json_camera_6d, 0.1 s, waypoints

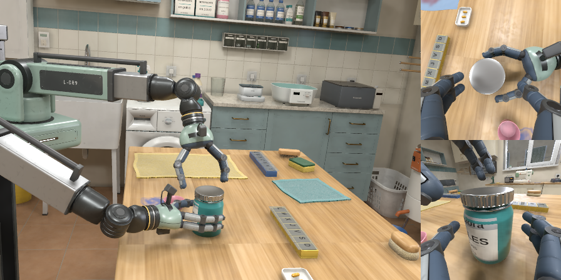R -15 189 1081, 82 2 58, 55 26 -79, 110, tips 0 -64 145, 12 63 146, -12 63 146. L -18 104 1083, 18 97 -16, -96 14 -25, 94, tips 0 56 145, 12 -55 147, -12 -55 147. Camera 522, 8 -96 -26
{"right": {"position": [-0.015, 0.189, 1.081], "rotation": [0.164, -0.966, -0.199, 0.553, 0.257, -0.793], "gripper": 0.110, "thumb": [0.000, -0.064, 0.145], "index": [0.012, 0.063, 0.146], "middle": [-0.012, 0.063, 0.146]}, "left": {"position": [-0.018, 0.104, 1.083], "rotation": [0.218, -0.196, -0.956, -0.960, 0.135, -0.247], "gripper": 0.094, "thumb": [0.000, 0.056, 0.145], "index": [0.012, -0.055, 0.147], "middle": [-0.012, -0.055, 0.147]}}

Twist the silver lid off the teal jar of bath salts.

{"right": {"position": [0.014, 0.196, 1.104], "rotation": [0.166, -0.968, -0.186, 0.557, 0.248, -0.792], "gripper": 0.099, "thumb": [0.000, -0.059, 0.145], "index": [0.012, 0.058, 0.146], "middle": [-0.012, 0.058, 0.146]}, "left": {"position": [-0.007, 0.102, 1.073], "rotation": [-0.198, 0.052, -0.979, -0.980, 0.005, 0.199], "gripper": 0.094, "thumb": [0.000, 0.056, 0.145], "index": [0.012, -0.055, 0.147], "middle": [-0.012, -0.055, 0.147]}}
